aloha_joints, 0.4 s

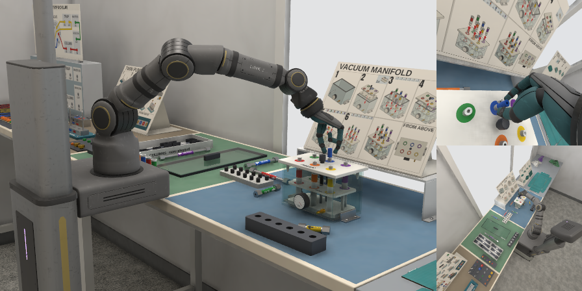R joints 72 47 46 74 -51 38 30, 499 -404 166, 1 0 -100, 71 -71 1, 8, tips 12 24 104, 13 53 106, 5 37 55. Torso joints 583. Base. Camera -721 -1450 553, 60 76 -23, 78 -62 0
[1.253, 0.814, 0.797, 1.284, -0.892, 0.671, 0.520, 0.11, 0.012, 0.024, 0.104, 0.013, 0.053, 0.106, 0.005, 0.037, 0.055, 0.583, 0.000, 0.000, 0.000]

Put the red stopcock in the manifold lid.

[1.258, 0.804, 0.811, 1.270, -0.877, 0.695, 0.503, 0.12, 0.013, 0.023, 0.104, 0.012, 0.055, 0.106, 0.005, 0.036, 0.061, 0.583, 0.000, 0.000, 0.000]
